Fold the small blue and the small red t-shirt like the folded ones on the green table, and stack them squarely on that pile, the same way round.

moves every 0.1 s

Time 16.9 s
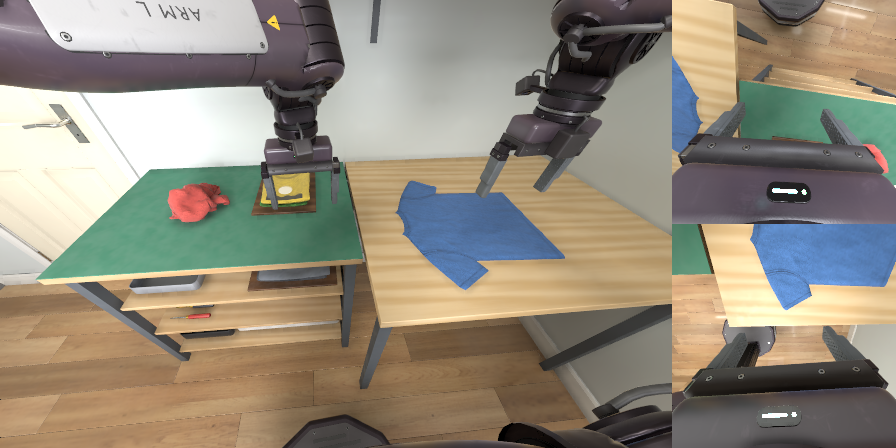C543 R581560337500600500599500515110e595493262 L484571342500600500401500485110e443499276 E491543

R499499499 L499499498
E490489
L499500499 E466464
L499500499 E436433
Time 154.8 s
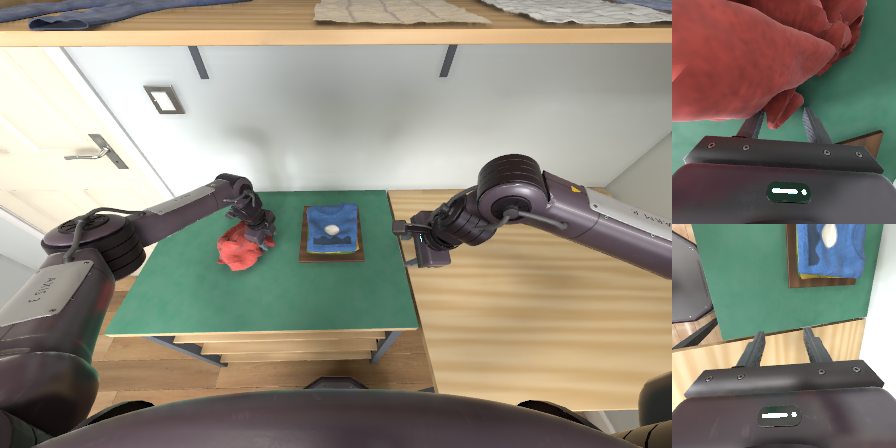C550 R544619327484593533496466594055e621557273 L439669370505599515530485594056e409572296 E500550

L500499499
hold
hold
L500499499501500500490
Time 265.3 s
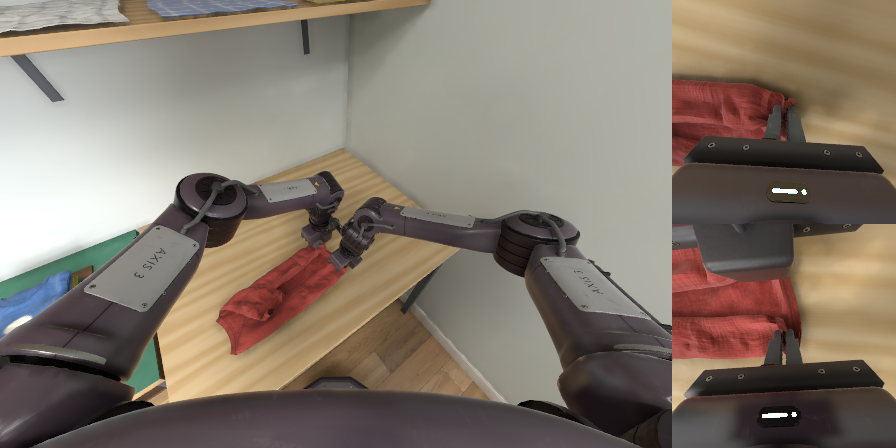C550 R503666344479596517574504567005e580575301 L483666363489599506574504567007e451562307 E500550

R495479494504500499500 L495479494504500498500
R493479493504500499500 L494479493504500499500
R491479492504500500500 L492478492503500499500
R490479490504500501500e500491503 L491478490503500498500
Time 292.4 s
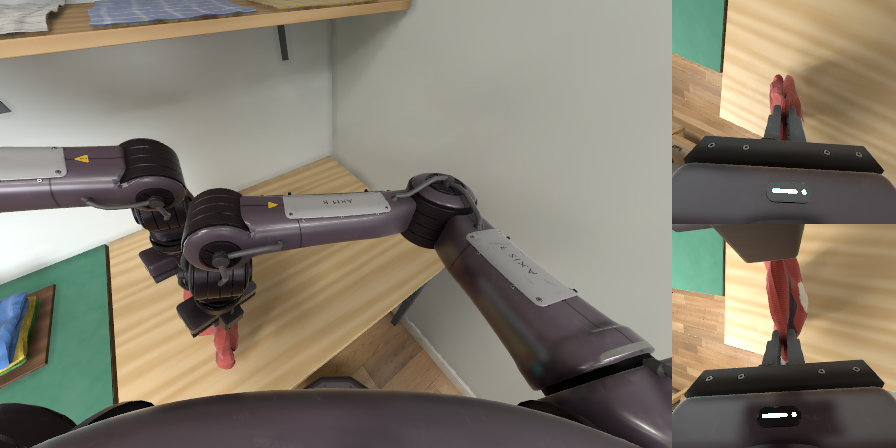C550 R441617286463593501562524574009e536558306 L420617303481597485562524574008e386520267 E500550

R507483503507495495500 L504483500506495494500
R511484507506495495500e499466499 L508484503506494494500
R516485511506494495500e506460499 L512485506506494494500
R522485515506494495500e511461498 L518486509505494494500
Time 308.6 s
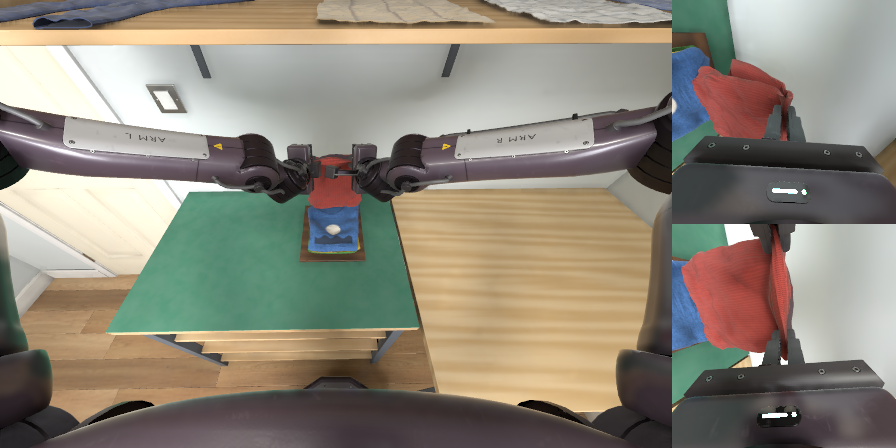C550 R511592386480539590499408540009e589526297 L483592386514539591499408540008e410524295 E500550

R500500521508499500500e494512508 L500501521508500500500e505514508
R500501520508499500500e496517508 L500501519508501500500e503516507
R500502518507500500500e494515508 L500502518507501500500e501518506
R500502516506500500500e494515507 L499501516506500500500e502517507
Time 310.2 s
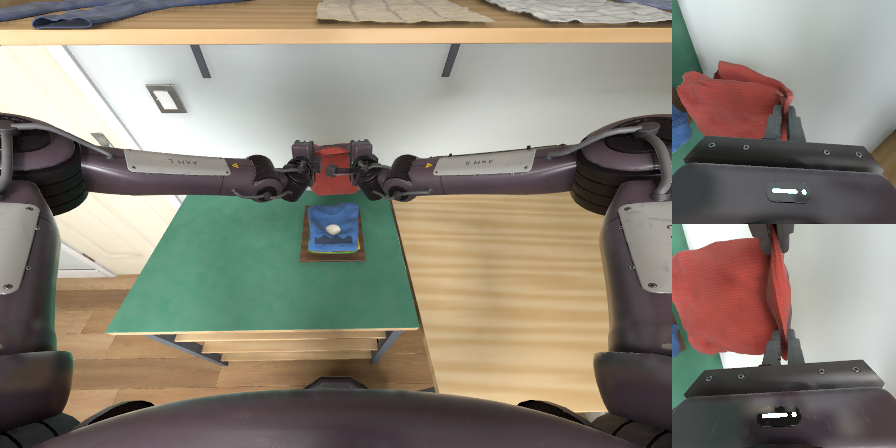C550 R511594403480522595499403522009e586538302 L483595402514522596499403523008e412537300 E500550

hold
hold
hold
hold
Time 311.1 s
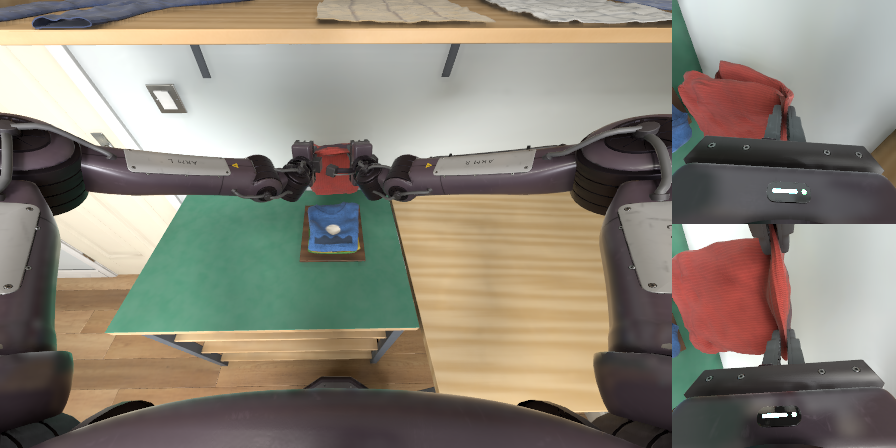C550 R511594403480522595499403522009e586538302 L483595402514522596499403523008e412537300 E500550

R500502500 L500501500501500500500
R499505501 L499505501e502510503
R499508502501500500500 L499507502501500500500e501514503
R499508502 L498508502e502512503
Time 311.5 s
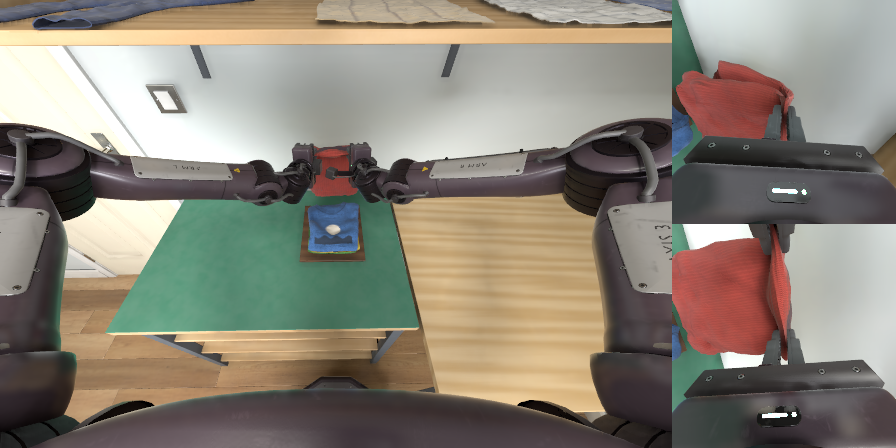C550 R510597404480522596500402522009e584540303 L482597403514522597500402522008e412540300 E500550

R499509501502500500500 L498509501502500500500e504509503
R500509501e494513504 L499509501
R500510500e497516503 L500510501502500500500
R500510500502500500500e497516503 L500511500e504514503
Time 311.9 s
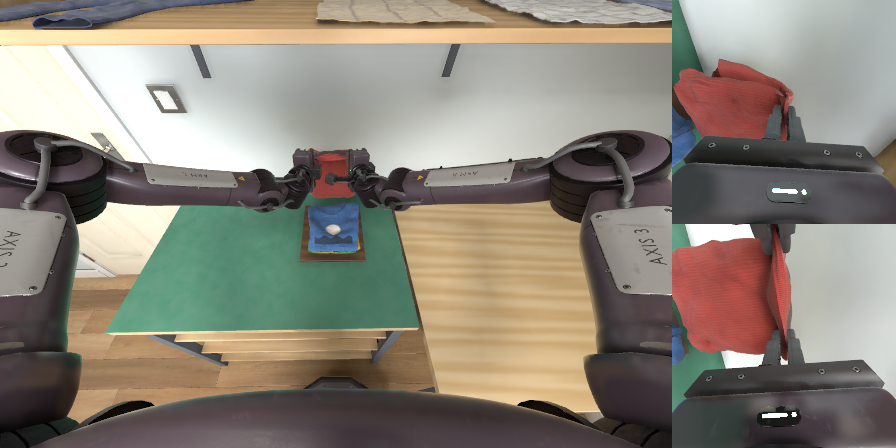C550 R510602404480520596500402520009e583544304 L482602404514519597500402520008e414543301 E500550

R500513500e496519503 L500514499501500500500e500520502
R500514499e497520502 L499513499502500500500e500521502
R500514498502500500500 L500513498e503518503
R501513497 L500513497502500500500e505516503
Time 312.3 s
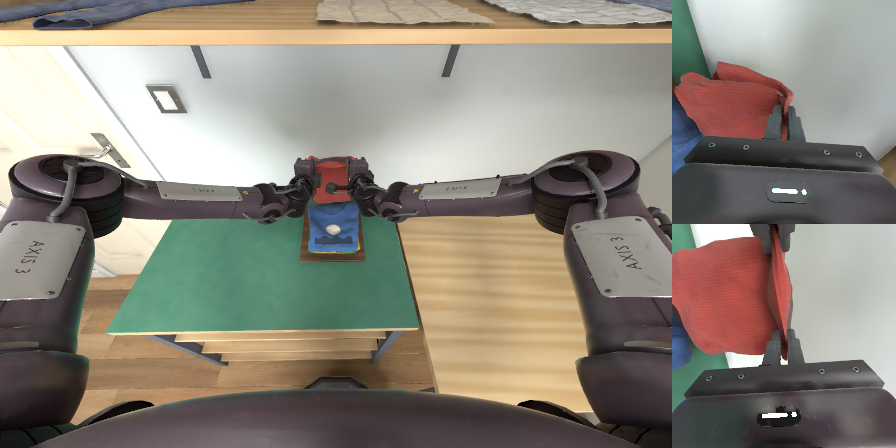C550 R510608405480518596499402518009e582550304 L482608404514518597500402518008e414551302 E500550

R500509494502500500500e496510501 L500509494e503512502
R501505491e501510499 L500506490502500500500e501509500
R501503486501500500500e505510498 L500502486e496509497
R501500483e506506498 L501501482
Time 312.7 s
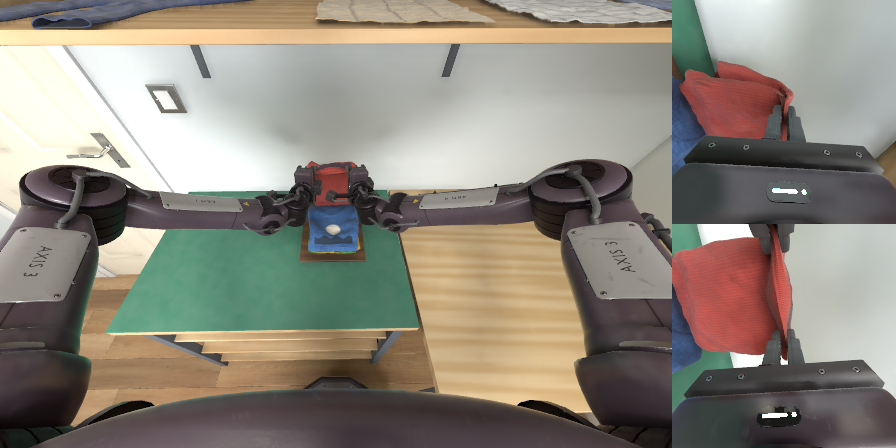C550 R510611400480516597499401516009e583553304 L482611399514516598500401516008e413554301 E500550

R500502482501500500500e506507497 L500501482501500500500e496507498
R500502483e506510497 L500502484502500500500e496511497
R501503484501500500500e505510497 L500503485e496511497
R501503487e503509498 L500503486e497508498
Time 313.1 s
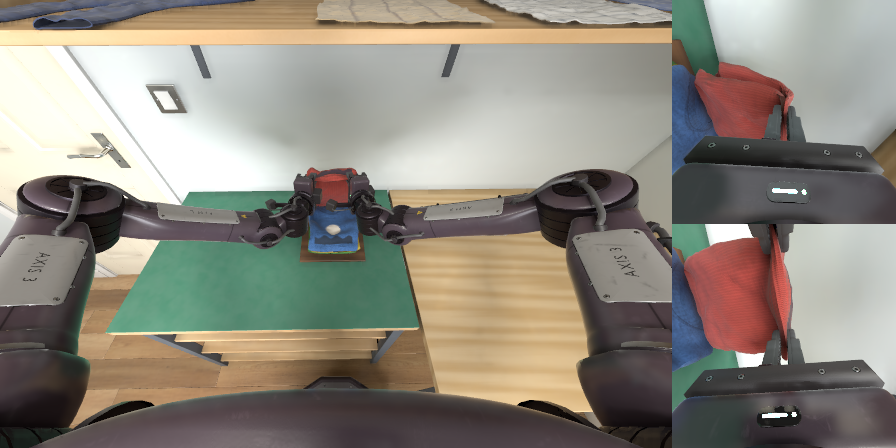C550 R510612394480516597499401516009e587556303 L482613393514515598500401515008e410557300 E500550

R501504488501500500500e501509499 L500503488e498508499
R500503488e501508499 L501504488501500500500e500508499
R500503489501500500500e501508499 L500503489e500508499
R501503490e501509499 L500502490501500500500e499508498
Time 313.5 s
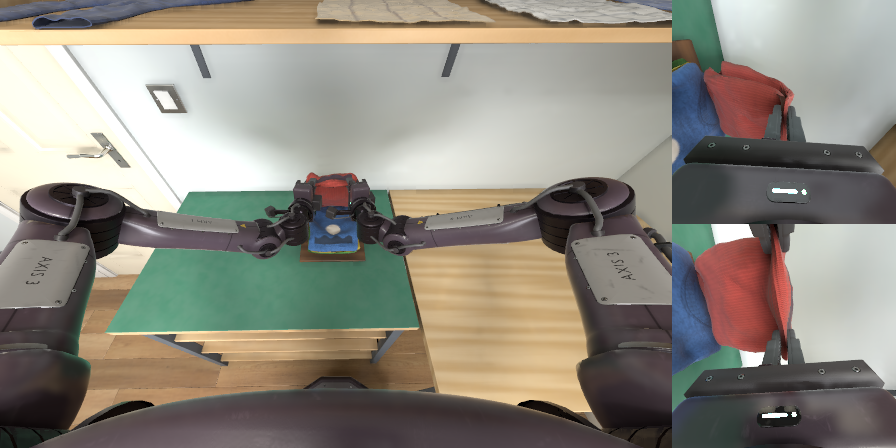C550 R510615389480515597499401515009e588559302 L482614388514515598500401515008e409559299 E500550

R501502491501500500500e501508499 L501502491e500510499
R500502493e500508499 L500502493501500500500e500508499
R500501495501500500500 L500501495
hold
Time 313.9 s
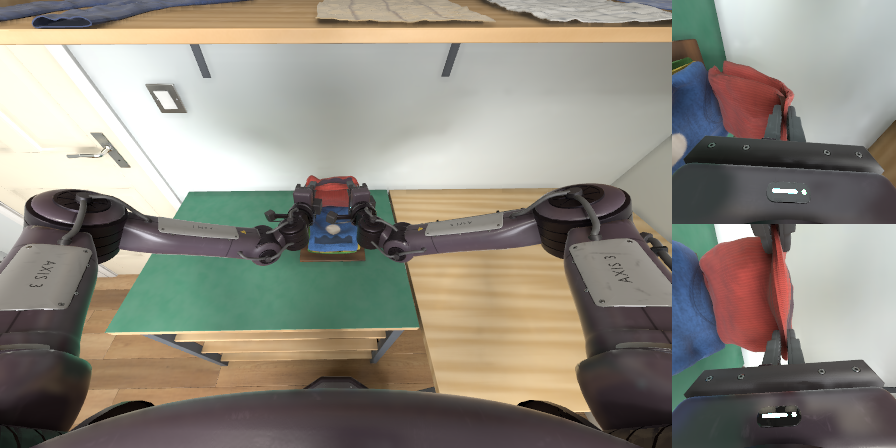C550 R511615387480514597499401514009e589561301 L482615386514514598500401514008e408562298 E500550

L500499499
R500499499
hold
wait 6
R500501495 L500501495501500500500
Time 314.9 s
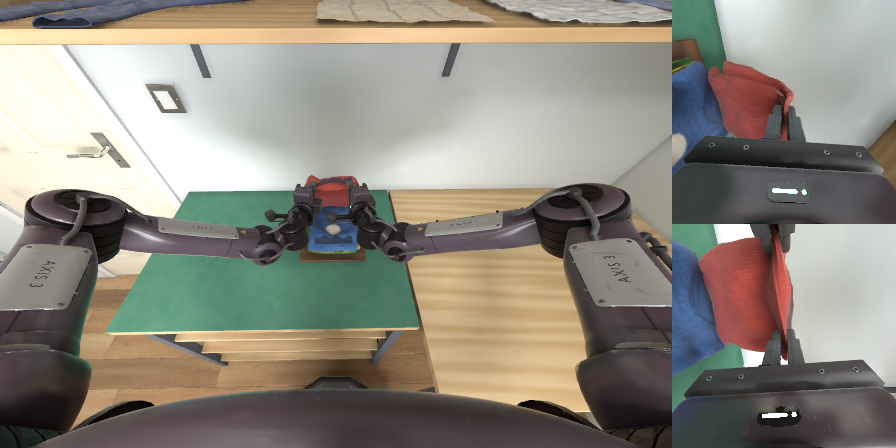C550 R510615387480514597499401514009e589561301 L482615386514514598500401514008e408562298 E500550

R501504491501500500500e500509498 L500504491e500509498
R501506489e500513497 L501506489501500500500e500512498
R501506488e499512498 L500506488e500512498
R500507487501500500500e499514497 L501507487502500500500e501514497
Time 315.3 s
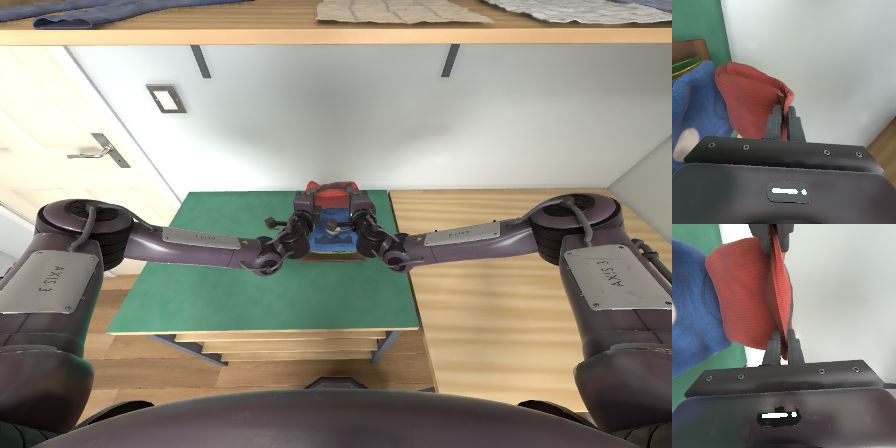C550 R511618383480513597499401513009e589565300 L482618382514513598500401513008e408566297 E500550

R500510486e499518496 L500509486e501517496
R500511486501500500500e500519495 L500510486e500518495
R501511486e500519495 L500511485e500518494
R501512486e498516495 L501512485e503515497
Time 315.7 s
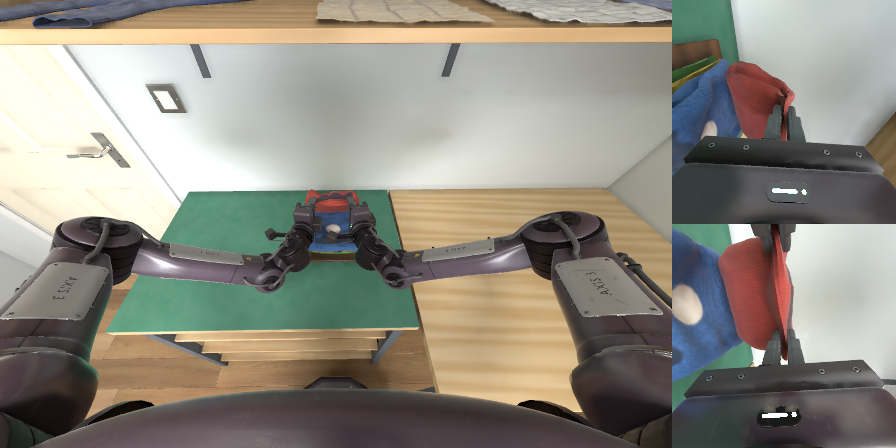C550 R511624377480512597499401513009e590572298 L483624376514512598500401512008e408573295 E500550

R501513485e498516495 L501513485e505512498
R501514485e498518494 L501515486e504515496
R501515486e497517495 L501515486e502519492
R501515487 L501515487500500500500
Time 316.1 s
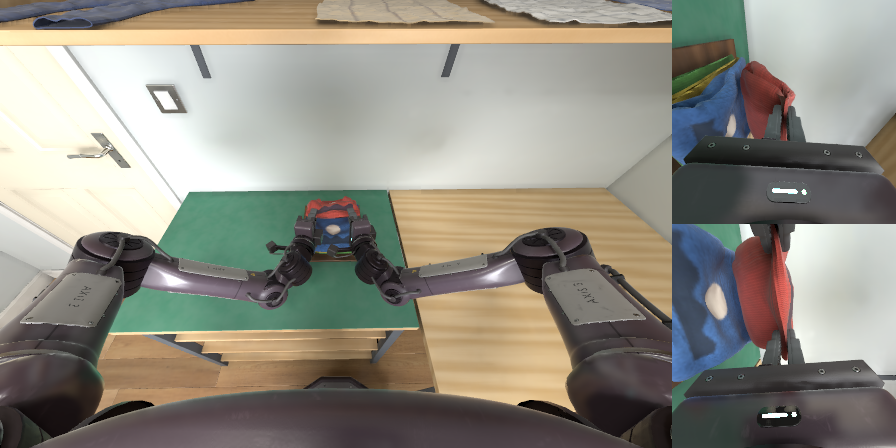C550 R511630372480512597499401512009e589579296 L483630371515512598500401512008e409580293 E500550

R500515488499500500500e498514494 L500515487499500500500
R500516489e501516491 L501515488499500500500
R501516490498500500500 L501516489498500500500e501512494
R501514491 L501515491498500500500e498514491
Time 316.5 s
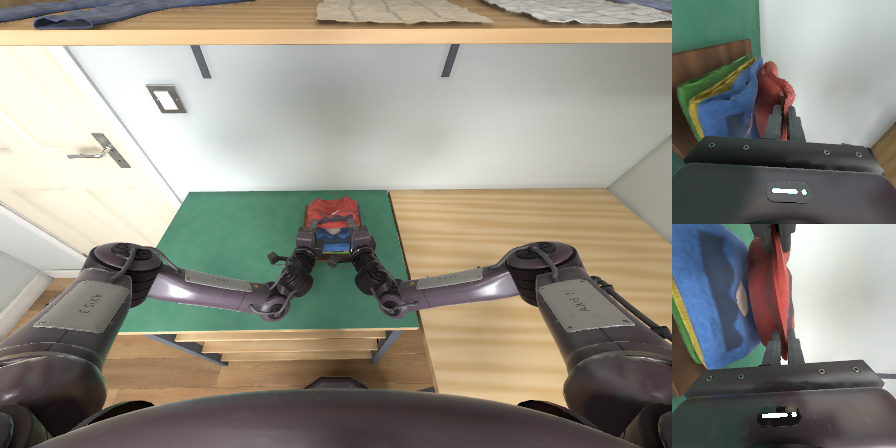C550 R511638367480515597499401515009e588585293 L483638366515515598500401515008e410585292 E500550

R500513491498500500500 L499514492498500500500e499511492
R500513492497500500500 L499513493498500500500
R500512494497501500500 L500511494498500500500
R501510496498501500500 L501510495497500500500
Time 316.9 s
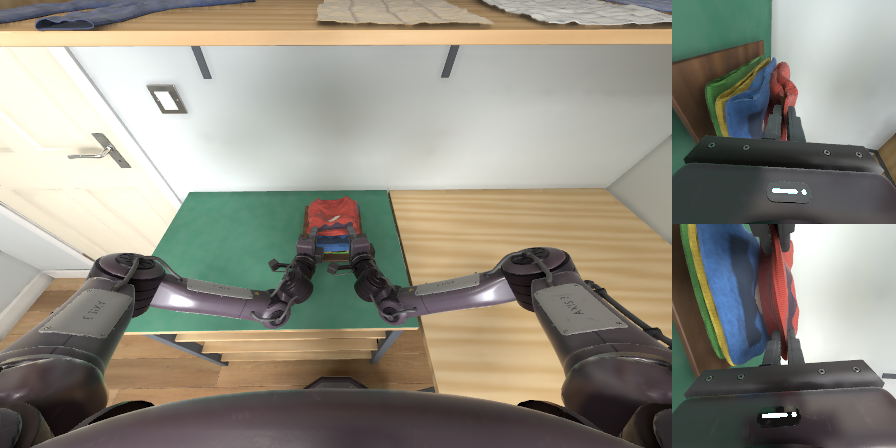C550 R511644364480519596500402519008e588588292 L483644363515519597500402519008e411589289 E500550

R501508496498500500500 L501508496
R500505497 L500504497499500500500
R500501498 L500501498
hold
hold
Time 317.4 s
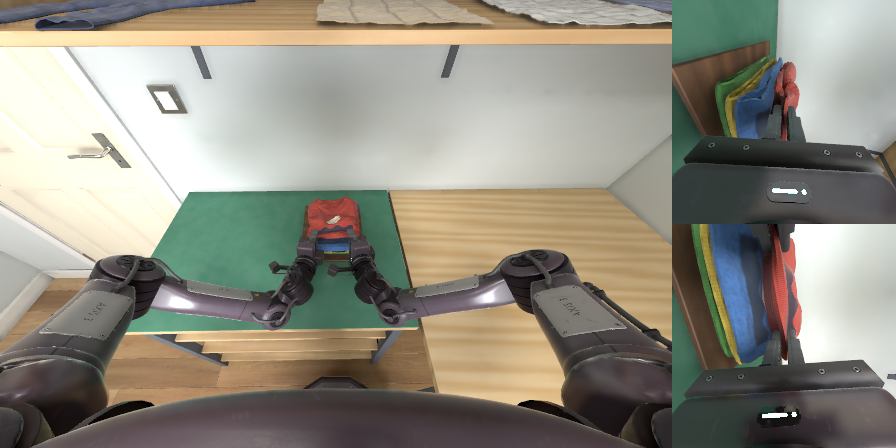C550 R511646364480520596499402521008e588588292 L483646363515520597500402521008e410589289 E500550

R500501498 L500501498
R500503497499500500500 L500503497499500500500
R501504496498500500500 L501504496498500500500
R501504495498500500500 L500504495
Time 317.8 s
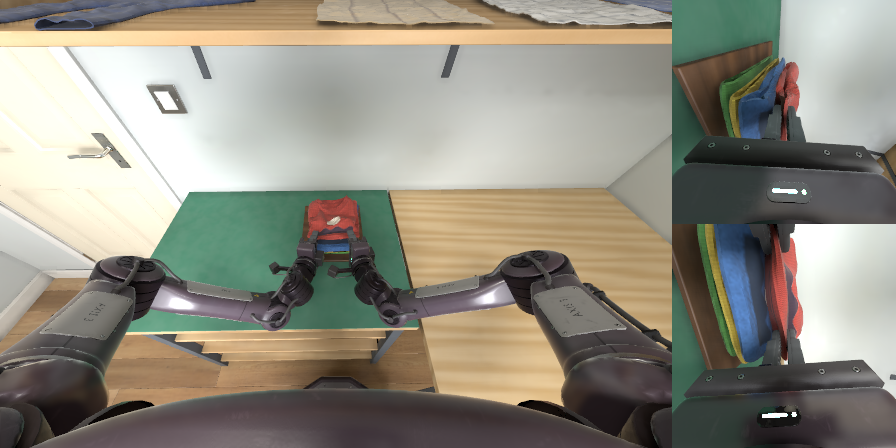C550 R511647363480521596499402522008e588589291 L483647362515521597500402522008e410590288 E500550

R501506495498500500500 L500506495498500499500
R500507496498500500500 L501507495
R500506496498500500500 L501506496498500500500
R501505496498500500500 L501506496497500500500
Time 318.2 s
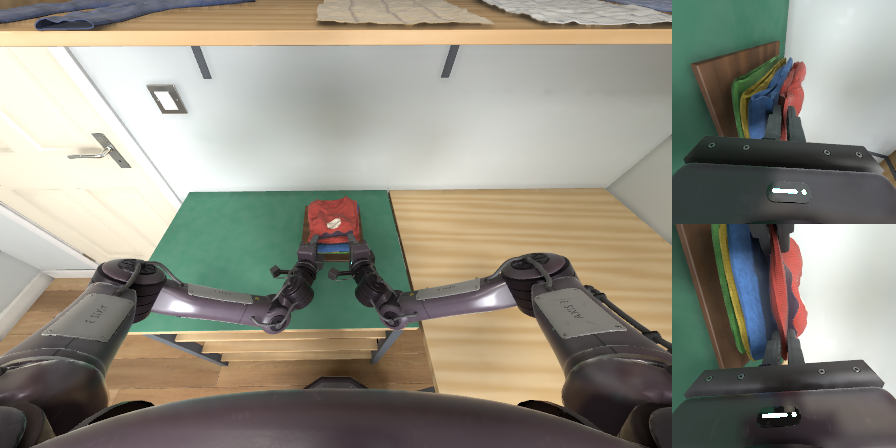C550 R512650361480525595499403525009e588590290 L484650360515524596499403525008e410591288 E500550

R501505497498500500500 L500504497498500500500
R500504497 L500504497499500500500
L500502498499500500500
hold
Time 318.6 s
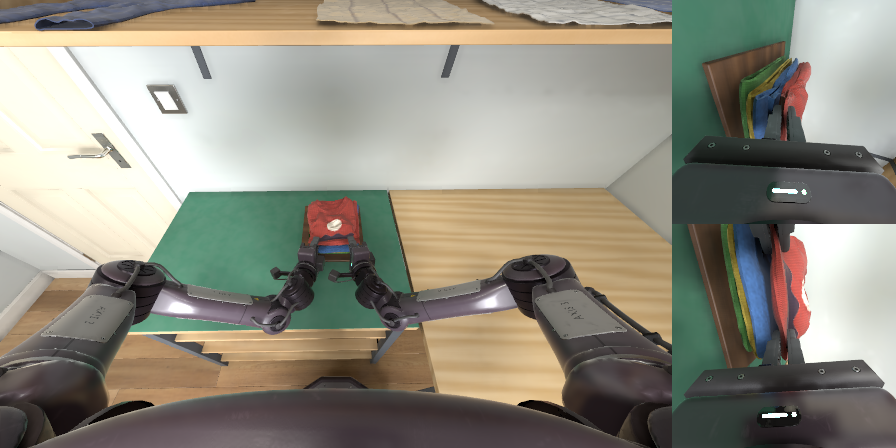C550 R512652361480527594500404527009e589590290 L484652360515527595499404527008e410591287 E500550

hold
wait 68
R500499499500500500507 L500499499500500500508
R500498500500500500513 L500498499500500500513
hold
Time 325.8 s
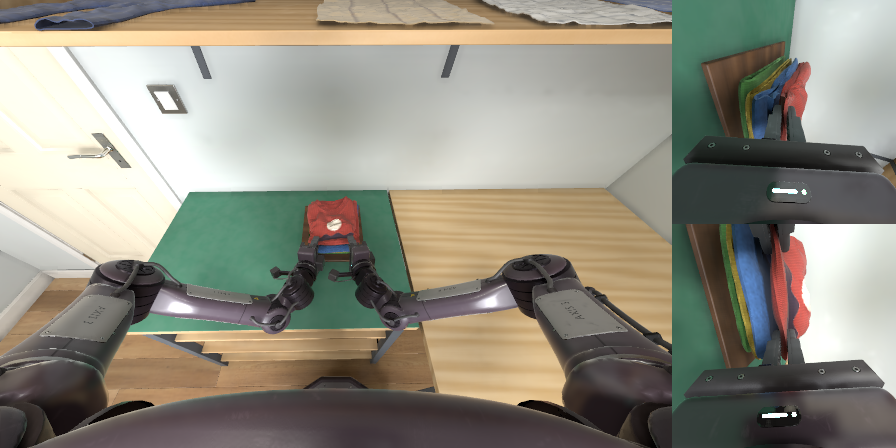C550 R512652361480527594499404527009e589590290 L484652360515527595499404527008e410591287 E500550

R501497499500500500518 L500497500500500500519
R501497499 L500497500
R500497499500500500504 L500497499500500500506
L501497498
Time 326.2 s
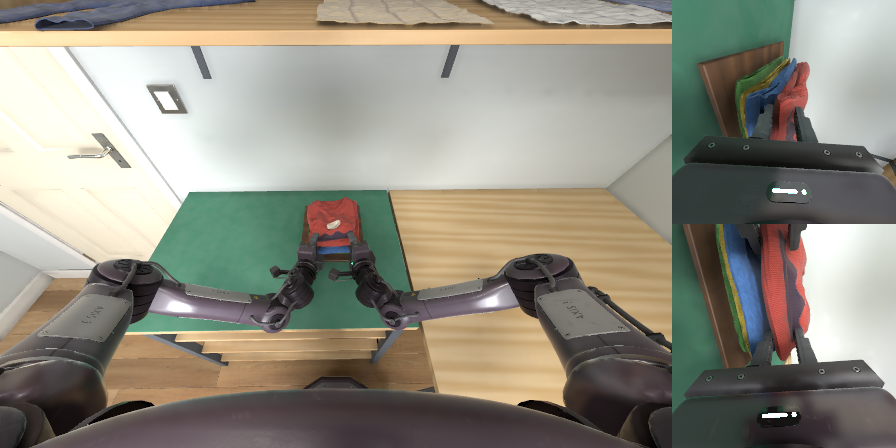C550 R512651361480527594500404527030e589589290 L484651360515527595499404528030e410591287 E500550

R500498498 L501498497
R500498496 L500499496
R500499493 L500499493
R500499490 L500499490e501499502
